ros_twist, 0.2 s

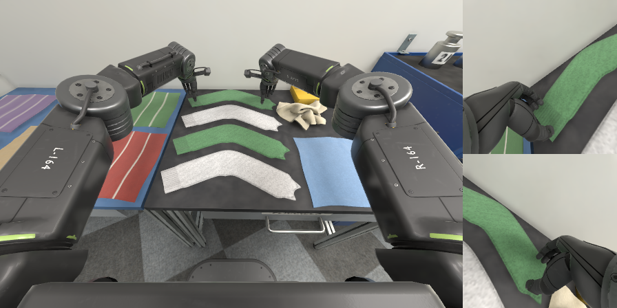R 742 -136 836, -1 0 -100, 98 -21 -1, 41, tips 13 13 105, 18 66 106, 3 66 105, -10 66 102, -23 68 92. L 754 157 840, -1 -1 -100, -99 -16 1, 40, tips 13 -13 104, 18 -66 106, 3 -66 105, -10 -66 102, -23 -69 92. Base. Head 0 50. Camera 132 0 1193, 64 0 -77, 0 -100 0

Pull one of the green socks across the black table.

right_twist: {linear: {x: 0.022, y: -0.010, z: -0.011}, angular: {x: 0.00, y: 0.00, z: 0.00}}
right_gripper: {position: 0.040}
right_thumb: {thumb_x: 0.000, thumb_y: 0.000, thumb_z: 0.000}
right_index: {index_x: 0.000, index_y: 0.000, index_z: 0.000}
right_middle: {middle_x: 0.000, middle_y: 0.000, middle_z: 0.000}
right_ring: {ring_x: 0.000, ring_y: 0.000, ring_z: 0.000}
right_little: {little_x: 0.000, little_y: 0.000, little_z: 0.000}
left_twist: {linear: {x: 0.017, y: -0.006, z: -0.014}, angular: {x: 0.00, y: 0.00, z: 0.00}}
left_gripper: {position: 0.041}
left_thumb: {thumb_x: 0.000, thumb_y: 0.000, thumb_z: 0.000}
left_index: {index_x: 0.000, index_y: 0.000, index_z: 0.000}
left_middle: {middle_x: 0.000, middle_y: 0.000, middle_z: 0.000}
left_ring: {ring_x: 0.000, ring_y: 0.000, ring_z: 0.000}
left_little: {little_x: 0.000, little_y: 0.000, little_z: 0.000}
cmd_vel: {linear: {x: 0.000, y: 0.000}, angular: {z: 0.00}}
head: {pan: 0.00, tilt: 0.00}
